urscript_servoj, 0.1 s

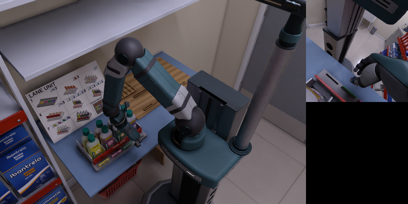R joints 67 39 128 41 -156, 138 -259 963, -18 -19 -96, -6 98 -19, 18, tips 15 38 124, 21 71 125, 4 71 125. Torso joints 796. Base. Camera 588 345 2022, -48 -50 -72, -73 69 1
servoj([1.1779, 0.6798, 2.2392, 0.7127, -2.7288])
rq_move(206)
set_thumb([0.015, 0.038, 0.124])
set_index([0.021, 0.071, 0.125])
set_middle([0.004, 0.071, 0.125])
set_torso([0.796])
set_base([0.000, 0.000, 0.0000])

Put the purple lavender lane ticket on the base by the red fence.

servoj([1.1823, 0.6785, 2.2410, 0.7114, -2.7335])
rq_move(207)
set_index([0.022, 0.071, 0.125])
set_base([-0.033, 0.000, 0.0000])
